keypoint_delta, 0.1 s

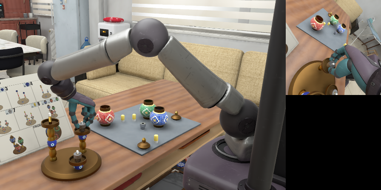R -210 432 962, 0 100 -2, 73 1 69, 20, tips 13 27 124, 24 61 125, 5 63 126, -10 43 56, -22 41 51. Base. Camera 566, 1 31 95, 100 -2 0

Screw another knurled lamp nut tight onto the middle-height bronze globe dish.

R499500499505500487499500514t501495500i500507500m500507500r500500501l500500500 B500500500
